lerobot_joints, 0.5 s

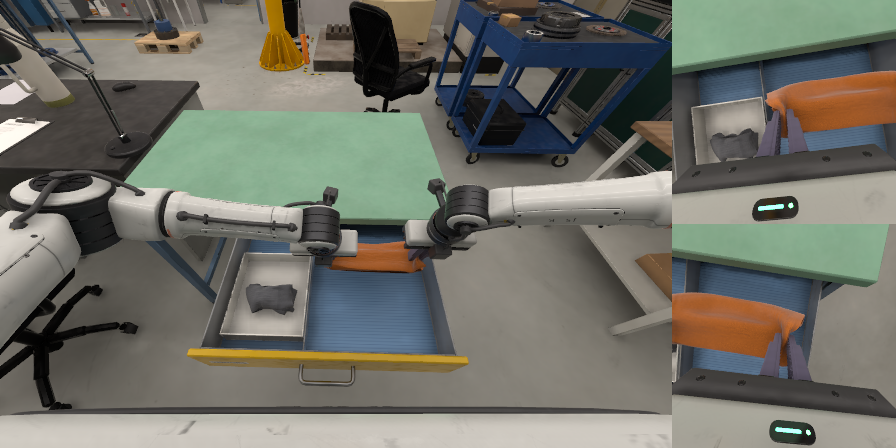R joints 90 44 -119 109 -116 58 -103, 470 -204 163, 25 1 -97, -2 -100 -2, 12. L joints 74 17 -102 100 49 -75 91, 474 20 162, 38 -2 -92, -3 -100 1, 11. Torso joints 392. Base. Head 0 52. Camera 146 0 700, 62 0 -78, 0 -100 0
{"right_j1.pos": 89.9, "right_j2.pos": 44.2, "right_j3.pos": -118.6, "right_j4.pos": 109.1, "right_j5.pos": -115.9, "right_j6.pos": 57.5, "right_j7.pos": -103.3, "right_grip.pos": 9, "left_j1.pos": 74.3, "left_j2.pos": 17.2, "left_j3.pos": -102.1, "left_j4.pos": 100.2, "left_j5.pos": 48.5, "left_j6.pos": -75.2, "left_j7.pos": 90.8, "left_grip.pos": 9, "t1.pos": 391.9, "forward.pos": 0.0, "left.pos": 0.0, "turn_left.pos": 0.0, "pan.pos": -0.1, "tilt.pos": 51.5}

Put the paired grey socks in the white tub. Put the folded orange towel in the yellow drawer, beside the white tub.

{"right_j1.pos": 78.0, "right_j2.pos": 40.9, "right_j3.pos": -122.2, "right_j4.pos": 104.1, "right_j5.pos": -130.0, "right_j6.pos": 51.7, "right_j7.pos": -94.6, "right_grip.pos": 7, "left_j1.pos": 64.8, "left_j2.pos": 14.8, "left_j3.pos": -108.6, "left_j4.pos": 93.9, "left_j5.pos": 37.7, "left_j6.pos": -69.6, "left_j7.pos": 95.9, "left_grip.pos": 7, "t1.pos": 391.1, "forward.pos": 0.1, "left.pos": 0.0, "turn_left.pos": 0.0, "pan.pos": -0.2, "tilt.pos": 51.5}
